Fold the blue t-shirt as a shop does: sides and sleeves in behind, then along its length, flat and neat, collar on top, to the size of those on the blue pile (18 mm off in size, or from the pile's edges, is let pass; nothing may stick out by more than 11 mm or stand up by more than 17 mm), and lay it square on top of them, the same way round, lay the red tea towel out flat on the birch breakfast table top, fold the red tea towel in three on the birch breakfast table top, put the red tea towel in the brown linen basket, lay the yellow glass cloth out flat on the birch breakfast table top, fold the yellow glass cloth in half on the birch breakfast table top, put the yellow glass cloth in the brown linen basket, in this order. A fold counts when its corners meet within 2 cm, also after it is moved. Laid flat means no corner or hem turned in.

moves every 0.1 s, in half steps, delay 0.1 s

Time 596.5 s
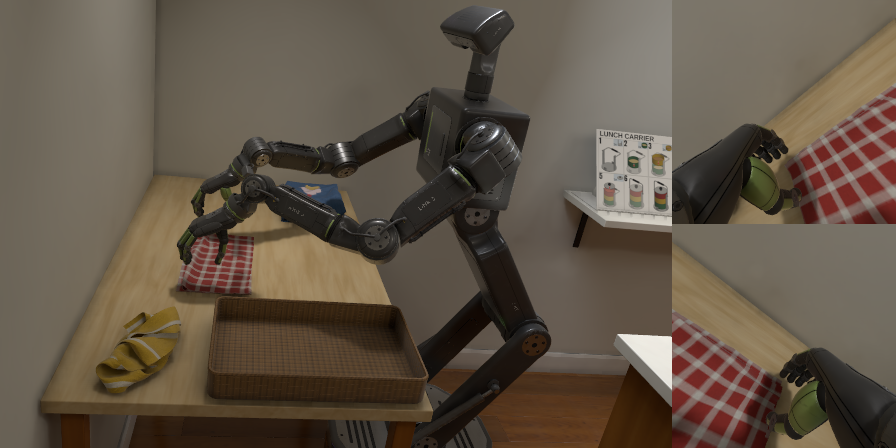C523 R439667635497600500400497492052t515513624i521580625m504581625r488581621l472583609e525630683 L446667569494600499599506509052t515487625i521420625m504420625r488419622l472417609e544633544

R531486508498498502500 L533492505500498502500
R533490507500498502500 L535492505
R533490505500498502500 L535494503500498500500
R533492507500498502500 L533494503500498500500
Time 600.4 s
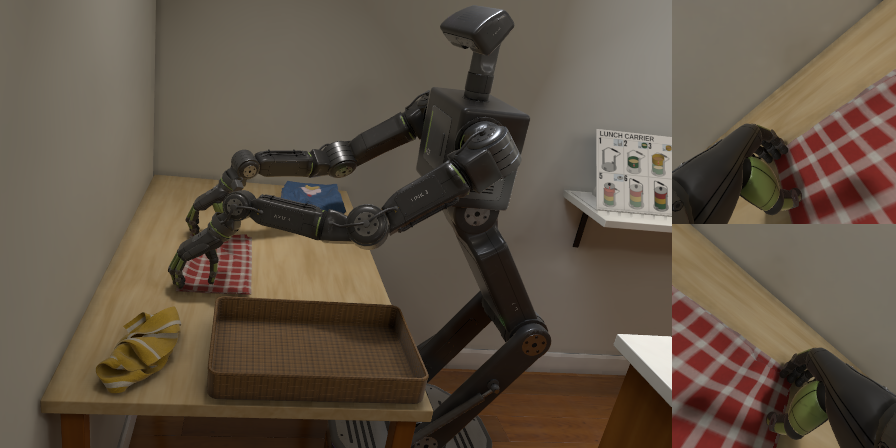C523 R435680636507600501401507488052t515513624i521580625m504580625r488581621l472583609e523629677 L442681567507600501599493512052t515487625i521420625m504420625r488419622l472417609e538628551

L502500500
R502502500 L502504500
R502506500 L502506500
R502506500m500501501 L502504500
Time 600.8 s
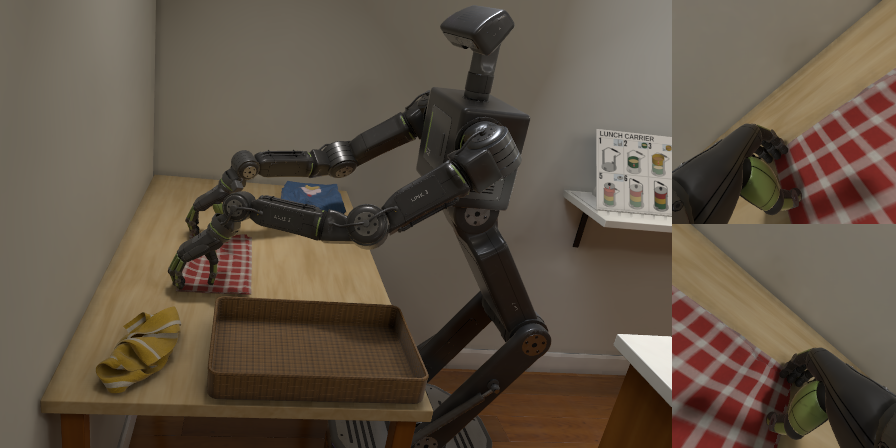C523 R435680636507600501401507488052t515513624i521580625m504580625r488581621l472583609e523628677 L442682567507600501599493512052t515487625i521420625m504420625r488419622l472417609e538628551

R502506502
Ri500502500 L502502500m500499501
Ri500502501
Rm500503502
Ri500503501 Li500499501
Lm501498501
R504506501m501504501
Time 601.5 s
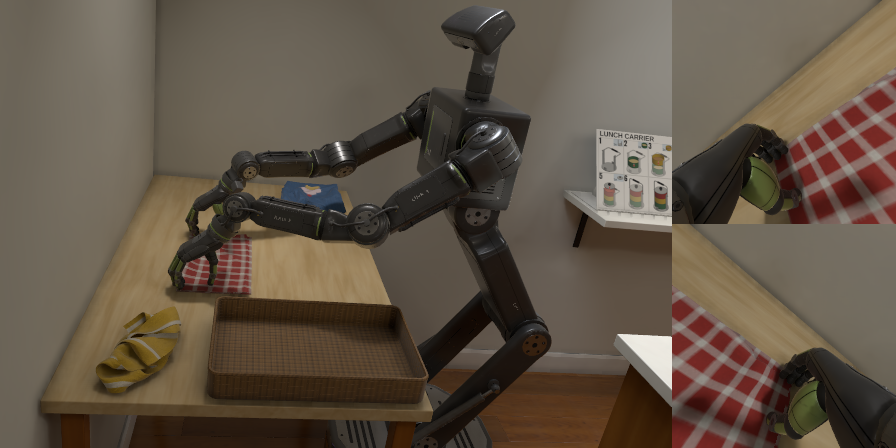C523 R434681636506600501401506488050t515513624i521579626m504579625r488581621l472583609e523628677 L442682567506600501599494512052t515487625i521420625m504421625r488419622l472417609e538628552

R504500501i500503500 L502496502
R504494501i500503500m501505501 L502488502i500499500m500498500
R502480500 L502478500m500498500
R502466500 L504464499m500499500
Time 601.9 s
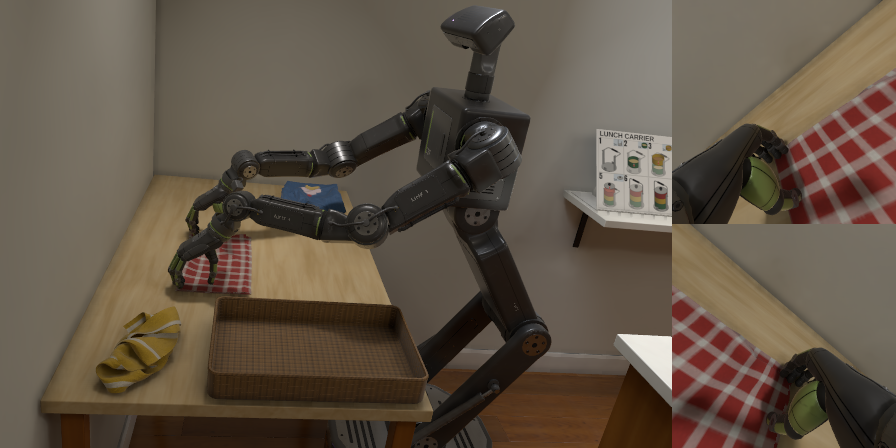C523 R435680636506600501401506488053t515513624i521581626m505581626r488581621l472583609e523628677 L442682567507600501599493512053t515487625i521420626m505419626r488419622l472417609e538628552

R508456501i500499500m499500500 L508456501m500501500
R514454502498500502500m499497499e497494521 L516452502500500502500
R525458504499500504500i500498500 L527458504499500504500
R535464505499500504500 L535466507499500506500
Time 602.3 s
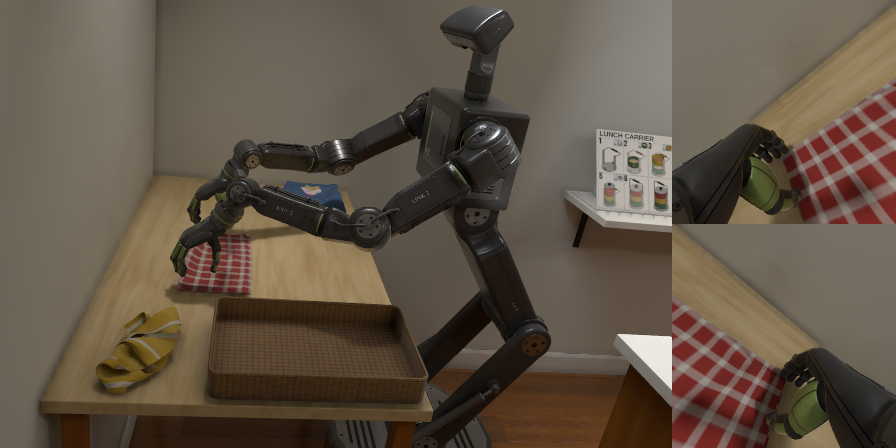C523 R436673636506600501401506488054t515513624i521581626m504583626r488581621l472583609e522628680 L443673567506600501599494512053t515487625i521419626m504419626r488419622l472417609e539629549

R543474506499500504500 L544476510499500506500
R545478505499500506500 L548480509499500506500e530524473
R547484503499500506500 L548486509499500506500
R545488503501500506500 L546488507501500506500
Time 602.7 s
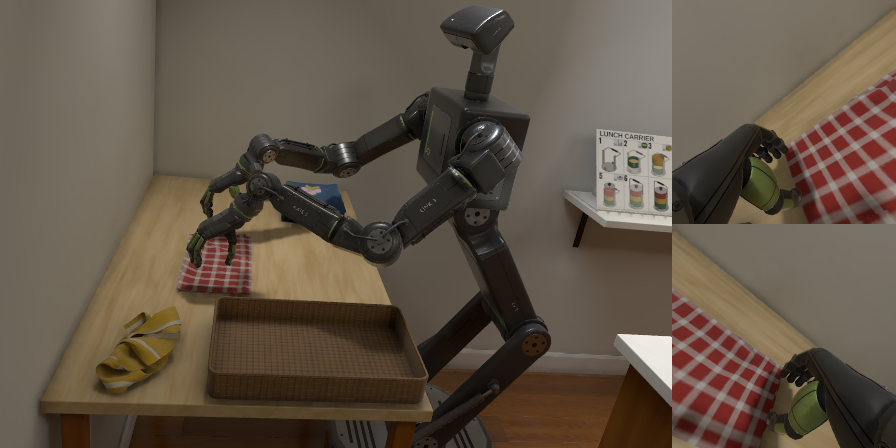C523 R445666637501600500401501488052t515513624i521580626m504581625r488581621l472583609e527632688 L453667569500600500599500512053t515487625i521419626m504419626r488419622l472417609e545634543

R537492505501500506500 L539494506501502504500
R531496504 L533496505501502504500
R523498503498500502500 L525498504498500502500
R516498502 L517498504
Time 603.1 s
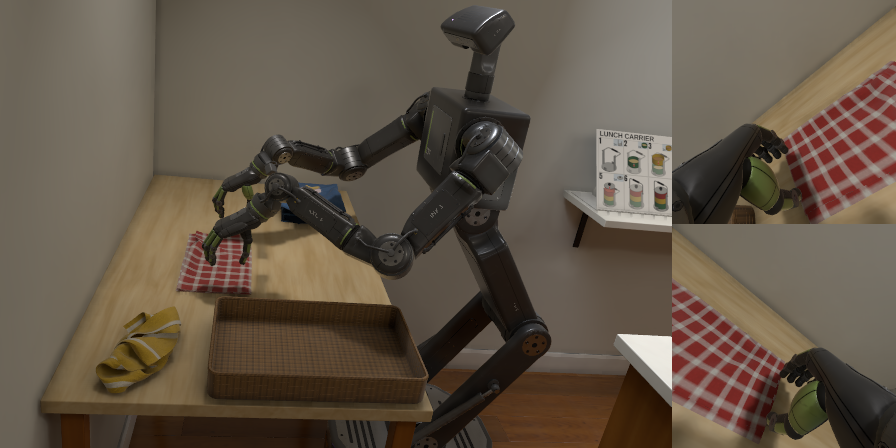C523 R452665638497600500401497488052t515513624i521580626m504581625r488581621l472583609e532635693 L461667570497600500599503512053t515487625i521419626m504419626r488419622l472417609e552639539

R510498501 L508496503500500500500
hold
R502498500 L502498500
hold
R500498500t500506500i500494500m500494500r500494500l500493500
R490498497t500510500m500489500r500490500
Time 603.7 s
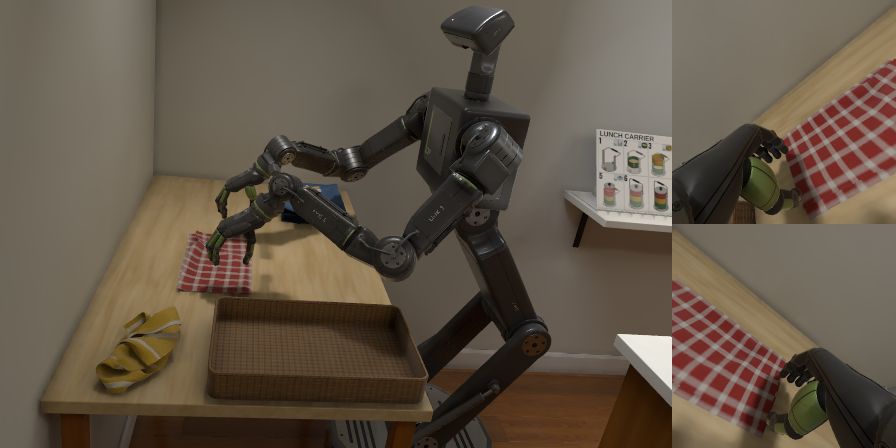C523 R454665638497600499401497488052t515513624i521580626m504581625r488581621l472583609e533636694 L462666571497600499599503512053t515487625i521419626m504419626r488419622l472417609e553640539

R479498497t500506500m500495500r500495500l500494500
R465500495t500504500i500494500m500495500r500495500l500495500
R456502492t500499500i500498500m500499500
R452504493502500500500t500506499i500495499m500497499
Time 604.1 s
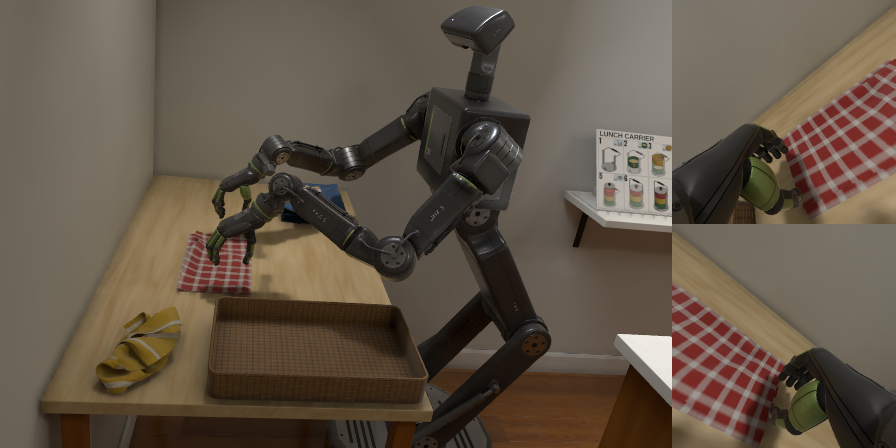C523 R449666638497600499401497488038t515521624i521574626m504573625r488573621l472575609e531635692 L462666571497600499599503512053t515487625i521419626m504419626r488419622l472417609e553640539

R452508493t500503500i500498500m500498500
R455512495500500500500t500508499i500494499m500498500
R457516494t500499500i500499500m500501500
R459520496t500499500i500501500m501500500
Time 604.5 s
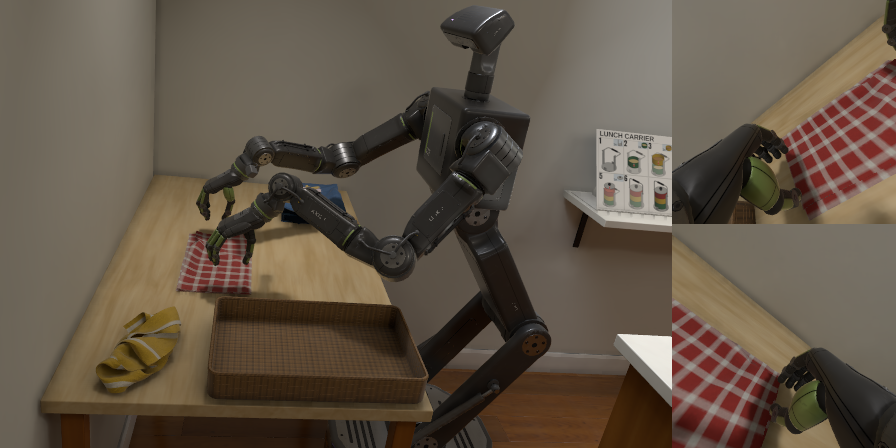C523 R438668636498600500401498488030t515525624i521569625m504570625r488571621l472573609e525631685 L462666571497600499599503512053t515487625i521419626m504419626r488419622l472417609e553640539

R463524495500500500500m500501500
R471528496m500499500
R481528497
R492522499
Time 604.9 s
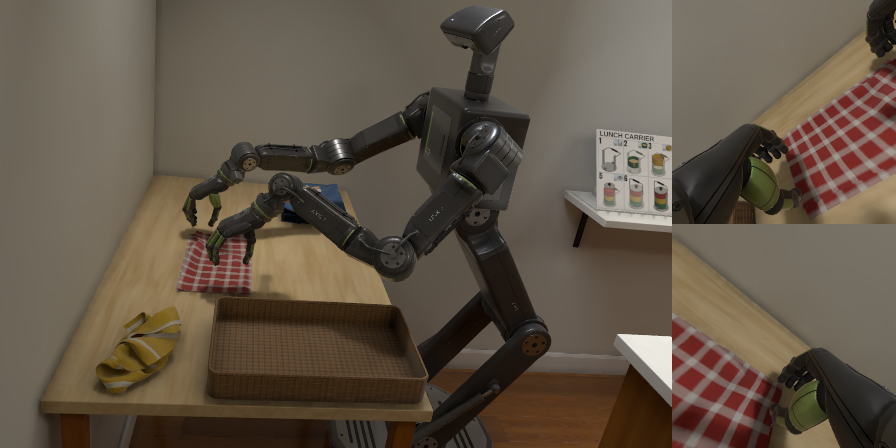C523 R430673635499600500401499488031t515524624i521570625m504570625r488571621l472573609e521627677 L462666571497600499599503512053t515487625i521419626m504419626r488419622l472417609e553640539

R498514500
R500506502
hold
hold
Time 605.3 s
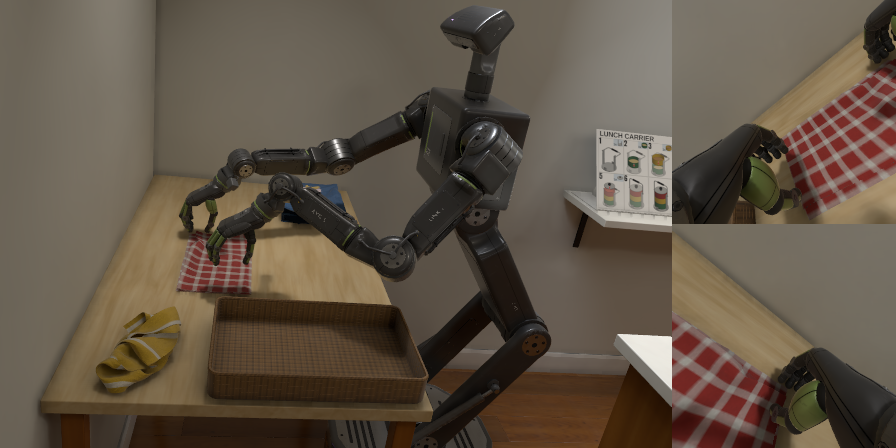C523 R428678635499600500401499488031t515524624i521570625m504570625r488571621l472573609e521626675 L462666571497600499599503512053t515487625i521419626m504419626r488419622l472417609e553640539

hold
hold
R502508502
R502518502
R504520499
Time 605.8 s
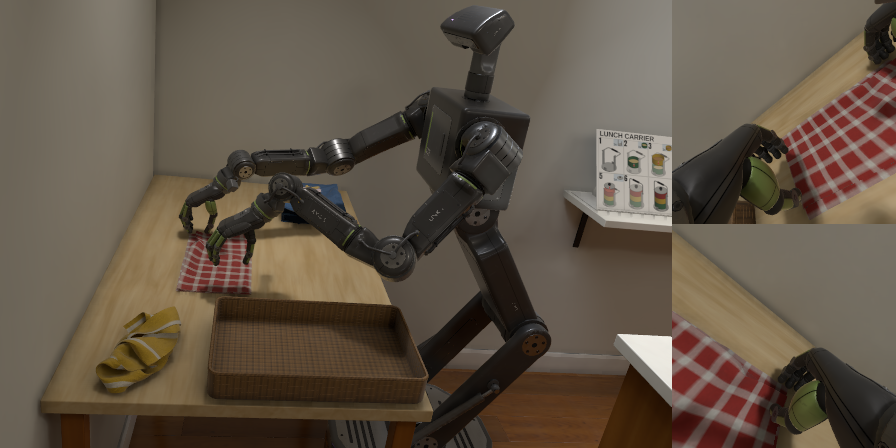C523 R428678635498600500401498488031t515524624i521570625m504570625r488571621l472573609e521626675 L462666571497600499599503512053t515487625i521419626m504419626r488419622l472417609e553640539

R504516499
hold
hold
hold
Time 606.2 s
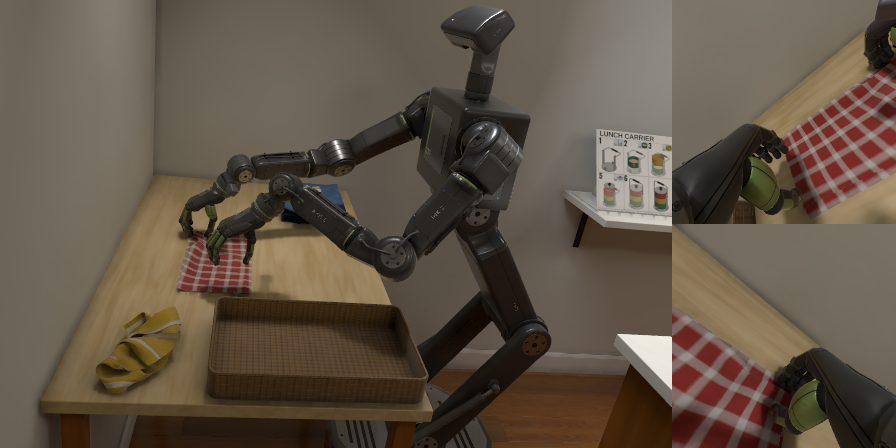C523 R428681635498600500401498488031t515524624i521570625m504570625r488571621l472573609e521626674 L462666571497600499599503512053t515487625i521419626m504419626r488419622l472417609e553640539

R502504502501500496500t500499501
R502506502501500494500
hold
R506506501500500498500
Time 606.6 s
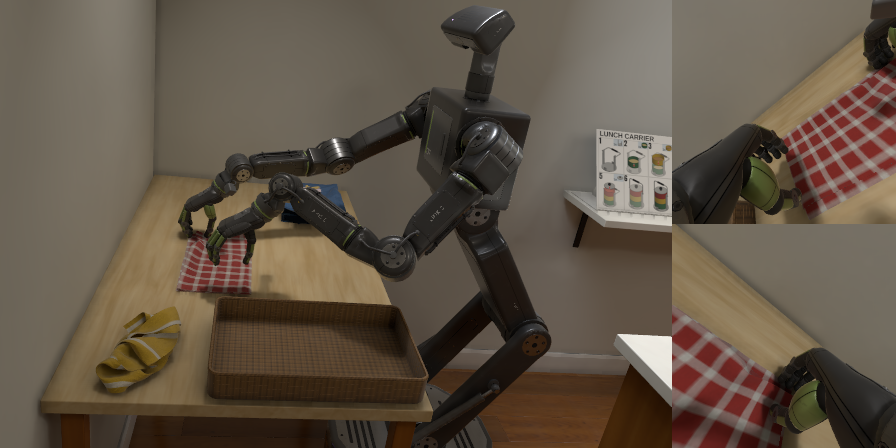C523 R428681635501600500401501488031t515524624i521570625m504570625r488571621l472573609e520625672 L462666571497600499599503512053t515487625i521419626m504419626r488419622l472417609e553640539

Rt501499500
hold
Rt501492500i500505500m500506500r500505500l500505500
R507506503t502487500i500511499m500510500r500509500l501507500
R508506503t502485500i500512499l501507500
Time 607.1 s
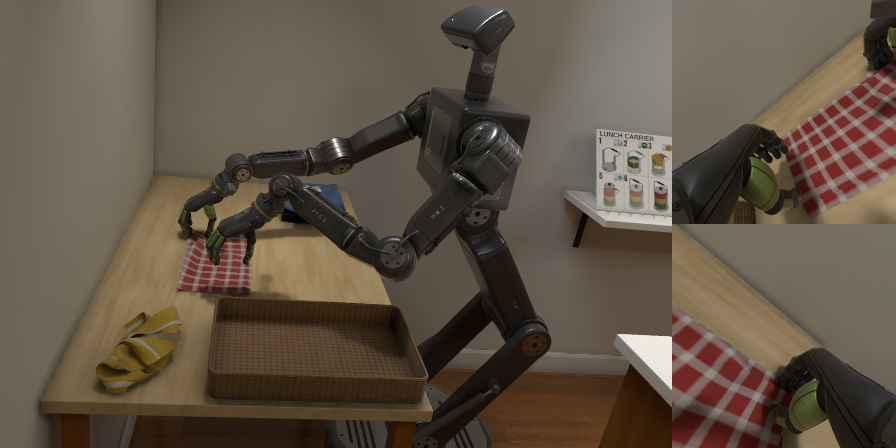C523 R428681635501600500401501488034t514523624i521571625m504572625r488573621l472575609e520625672 L462666571497600499599503512053t515487625i521419626m504419626r488419622l472417609e553640539

R511504504t502486500i500512500l500505500
R513504504t501489500i500502500l500503500
R513504504i500498500
R512504502t500496500i500496500
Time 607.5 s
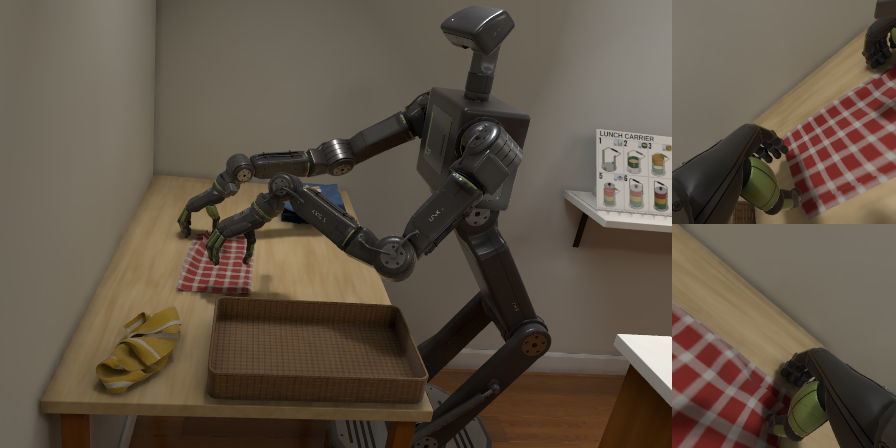C523 R429682635501600500401501488057t516510624i521583625m504580625r488580621l472581609e521626673 L462666571497600499599503512053t515487625i521419626m504419626r488419622l472417609e553640539

R510504503t500499501i500497501
R508504503t499501501
Rt499502501
Rt499502500
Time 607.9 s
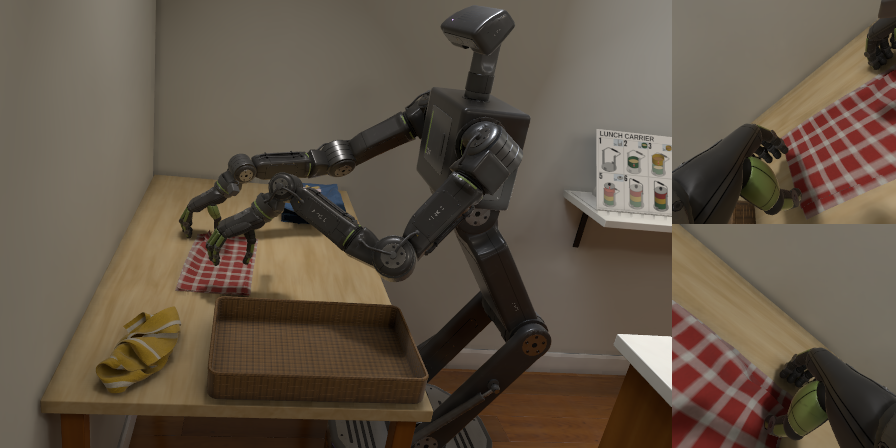C523 R430682635501600500401501488055t516509625i521580626m504580625r488580621l473582609e522627674 L462666571497600499599503512053t515487625i521419626m504419626r488419622l472417609e553640539

Rt499503500
Rt499504500
R505504503
R505498503t499505499i500499499
R505488503
R505476503t500504499
R508468501t500501500i500501500
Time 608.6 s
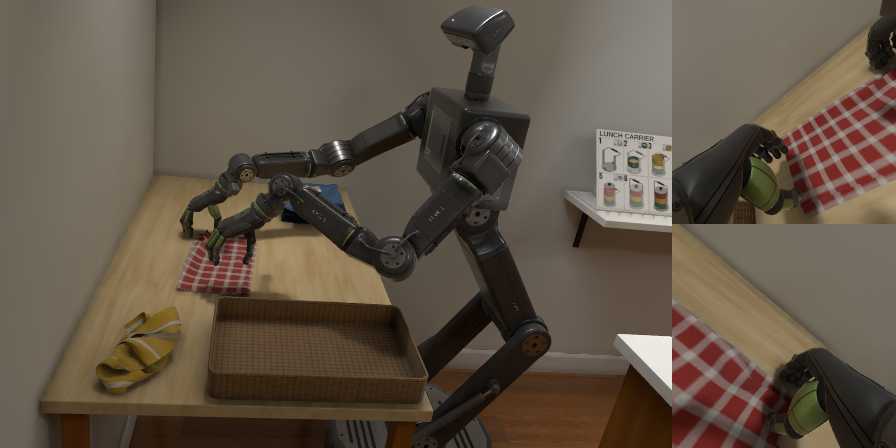C523 R431681635502600500401502488051t515513624i521579625m504580625r488580621l473582609e522627675 L462666571497600499599503512053t515487625i521419626m504419626r488419622l472417609e553640539

R520474501500500502500t500499500
R531484504501500504500e513516530
R531492502
R527498502
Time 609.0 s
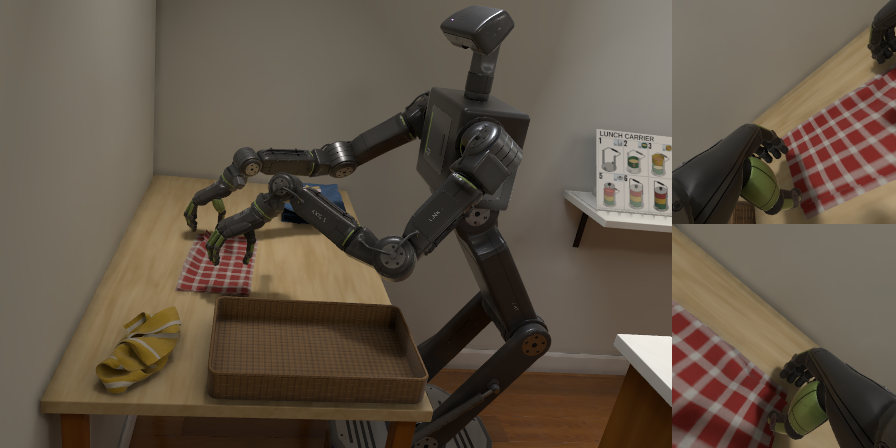C523 R434676635500600500401500488050t515515624i521579625m504580625r488580621l473582609e524629680 L462666571497600499599503512053t515487625i521419626m504419626r488419622l472417609e553640539

R520502501
R514502500
R508498499
hold
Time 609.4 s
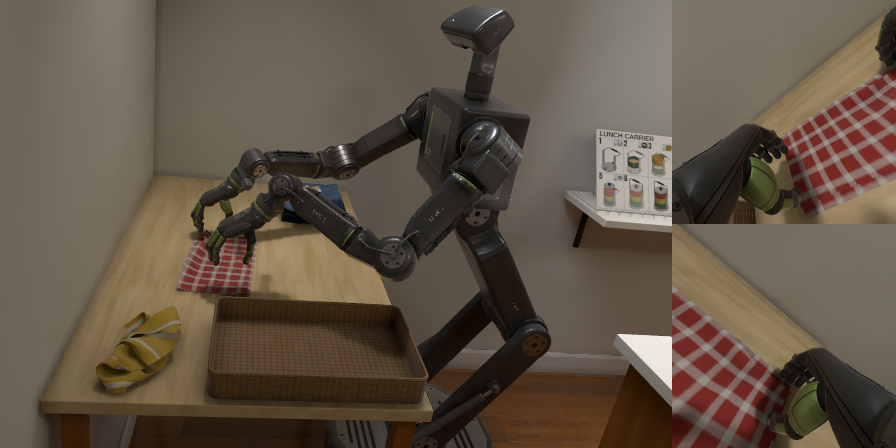C523 R438677635500600500401500488050t515514624i521579625m504580625r488580621l473582609e526632683 L462666571497600499599503512053t515487625i521419626m504419626r488419622l472417609e553640539

hold
hold
R502502500
R502504500
R502508500
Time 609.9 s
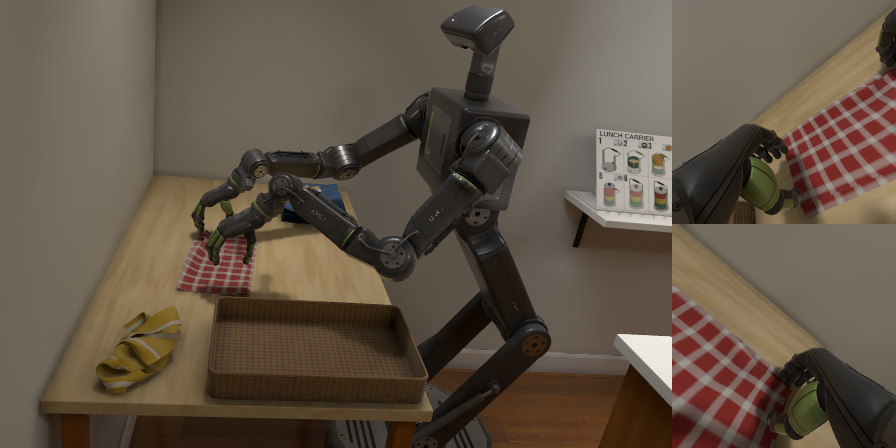C523 R438677635500600500401500488050t515514624i521579625m504580625r488580621l473582609e526632683 L462666571497600499599503512053t515487625i521419626m504419626r488419622l472417609e553640539

R502510500
R506510501
R508508501
R508506503
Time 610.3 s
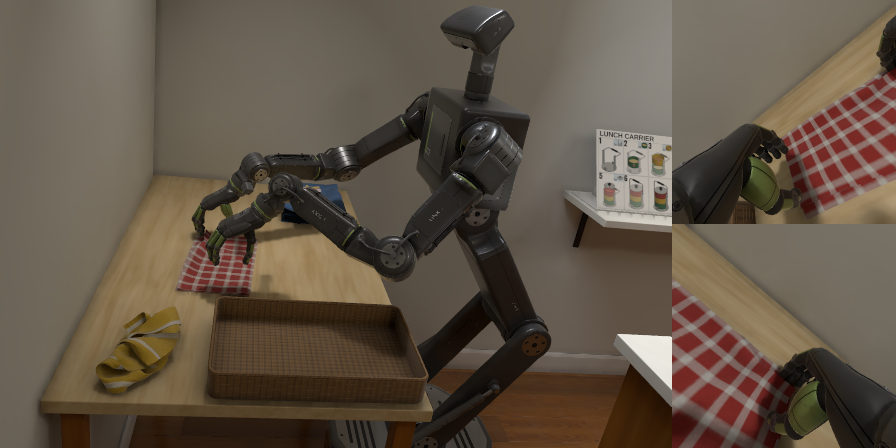C523 R439679635500600500401500488050t515514624i521579625m504580625r488580621l473582609e527633682 L462666571497600499599503512053t515487625i521419626m504419626r488419622l472417609e553640539

R508504501
R506506501
R504506499
R504506499
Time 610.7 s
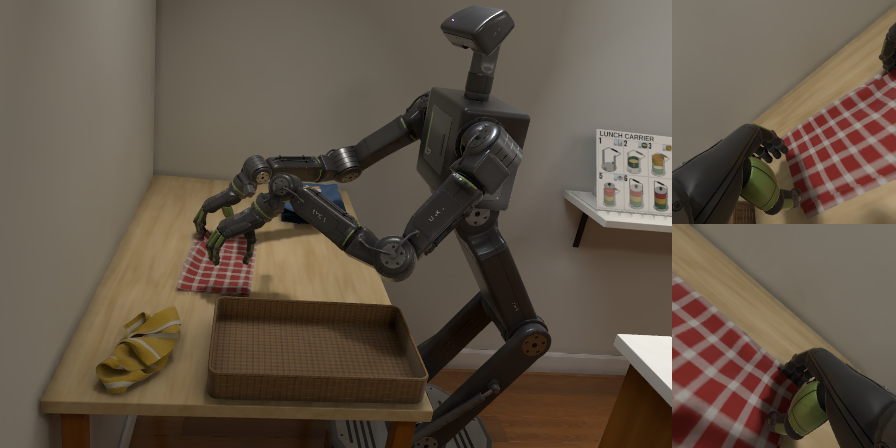C523 R440681636500600500401500488050t515514624i521579625m504580625r488580621l473582609e528634683 L462666571497600499599503512053t515487625i521419626m504419626r488419622l472417609e553640539

R504506501
Rt501500501m500500501
hold
Ri500500501
hold
Rt501494500i500506500m500506500r500506500l500506500
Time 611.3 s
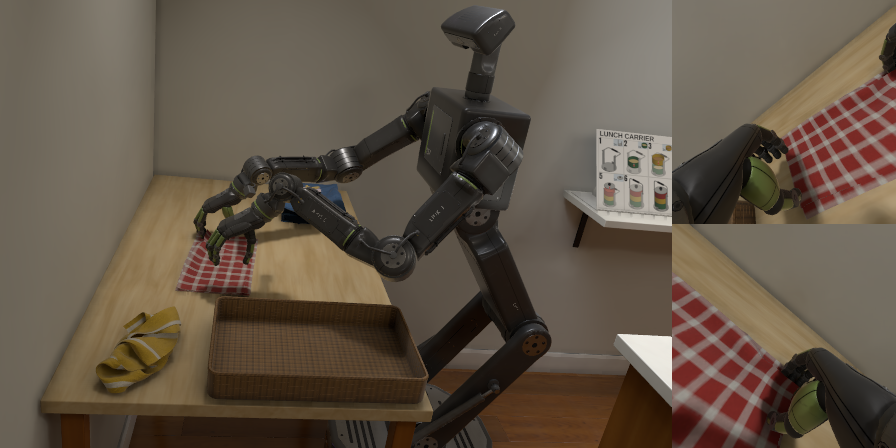C523 R440681635499600500401499488050t515514625i521579625m504579625r488580621l473582609e528634683 L462666571497600499599503512053t515487625i521419626m504419626r488419622l472417609e553640539

Rt501486499i500514499m500514500r500511500l500508500
R506506501t501484499i500516499m500516500
R510506501t501485499i501514499m500515500
R510506503500500500500t501490499i500503500m500512500l500503499
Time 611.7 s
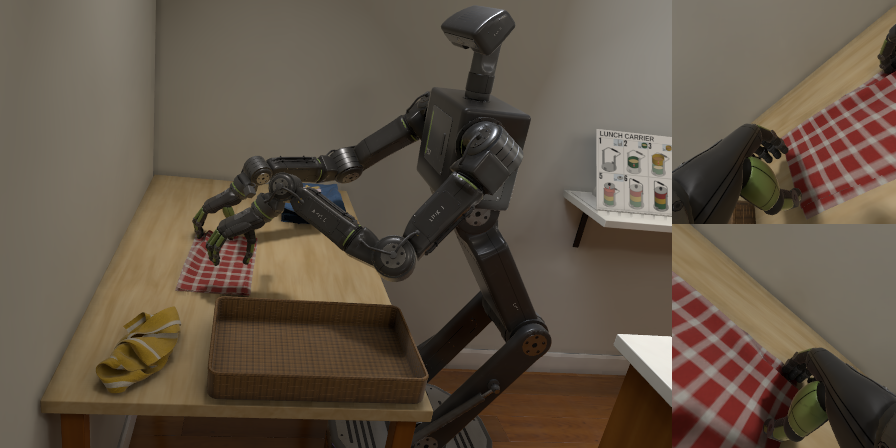C523 R440681635499600500401499488074t515502624i521593625m504589625r488590621l472590609e528634683 L462666571497600499599503512053t515487625i521419626m504419626r488419622l472417609e553640539

R510506503i500497500
R510504503500500500500t500500501i500496501m500504501r500497500l500499500
R510504503t499512501i500494501m500497501r500496500
R508504503t500523501i500491501m500492501
